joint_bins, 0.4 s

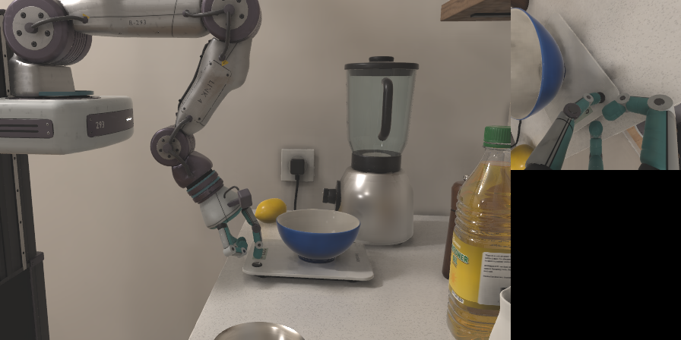R joints -3 79 135 -70 169, 391 21 43, 59 3 -80, -78 -24 -58, 8, tips 0 0 123, 14 8 91, -14 8 91. Torso joints 863. Camera 478 -724 329, -11 98 -19, 99 12 0

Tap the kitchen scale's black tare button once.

127 134 122 127 127 18 128 128 128 128 128 128 128 128 128 128
